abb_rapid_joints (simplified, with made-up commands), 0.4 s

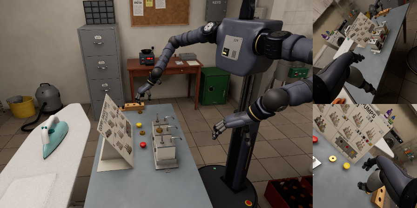R joints 45 68 -81 102 24 -42 72, 495 -363 164, -1 0 -100, 99 -12 -1, 46, tips 15 16 125, 24 77 126, 6 78 125, -10 40 66, -21 39 59. L joints 74 91 -91 109 114 -46 -51, 419 381 327, 0 0 -100, -57 82 0, 96, tips 15 12 123, 21 -106 124, 4 -106 125, -13 -107 122, -28 -104 102. Torso joints 934. Base. Camera 934 838 807, -36 -81 -46, -91 41 -2
T_ROB_R: MoveAbsJ [44.6,67.8,-81.3,102.4,24.2,-42.4,72.4], v10, fine, tool0;
T_ROB_R: g_MoveTo 46.3;
T_ROB_R: Set_thumb [14.9,16.2,124.6];
T_ROB_R: Set_index [24.1,77.2,125.6];
T_ROB_R: Set_middle [6.2,77.8,125.4];
T_ROB_R: Set_ring [-9.5,40.1,65.8];
T_ROB_R: Set_little [-21.3,38.9,59.4];
T_ROB_L: MoveAbsJ [73.9,90.8,-90.8,109.4,113.6,-46.4,-50.8], v10, fine, tool0;
T_ROB_L: g_MoveTo 96.0;
T_ROB_L: Set_thumb [15.1,12.0,123.1];
T_ROB_L: Set_index [21.1,-105.7,124.2];
T_ROB_L: Set_middle [4.0,-106.2,125.3];
T_ROB_L: Set_ring [-12.5,-106.9,121.5];
T_ROB_L: Set_little [-28.1,-104.4,102.2];
Set_torso [933.5];
Set_base [0.0,0.0,0.0];

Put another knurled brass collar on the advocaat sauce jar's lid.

T_ROB_R: MoveAbsJ [48.3,69.8,-92.4,85.8,40.7,-14.5,45.7], v300, fine, tool0;
T_ROB_R: g_MoveTo 46.5;
T_ROB_R: Set_thumb [15.0,15.9,124.6];
T_ROB_R: Set_index [24.1,77.4,125.6];
T_ROB_R: Set_middle [6.2,78.2,125.3];
T_ROB_R: Set_ring [-9.5,40.3,65.7];
T_ROB_R: Set_little [-21.1,39.1,59.3];
T_ROB_L: MoveAbsJ [73.8,90.8,-90.8,109.3,113.7,-46.4,-51.0], v10, fine, tool0;
Set_base [-0.1,0.0,0.0];
